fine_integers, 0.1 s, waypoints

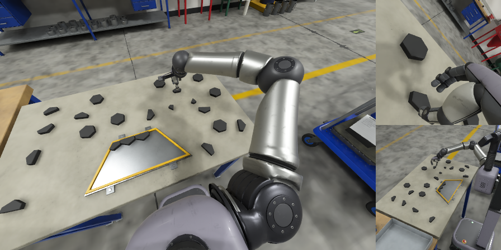R 611 -150 42, 0 0 -100, 100 -7 0, 35, tips 13 16 104, 20 63 105, 6 64 105, -8 34 56. Base. Head -21 58. Camera 116 -26 471, 50 -19 -85, -36 -93 0
61079,-15029,4187,-23004,-21367,-10,3504,1275,1574,10433,1975,6309,10535,558,6367,10487,-839,3379,5566,0,0,0,-3634,10105

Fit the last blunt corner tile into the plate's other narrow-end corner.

60888,-15233,2300,-22884,-21476,-11,3025,1275,1974,10432,1975,5909,10535,558,5967,10487,-839,3380,5639,-3,-9,2,-3467,9964
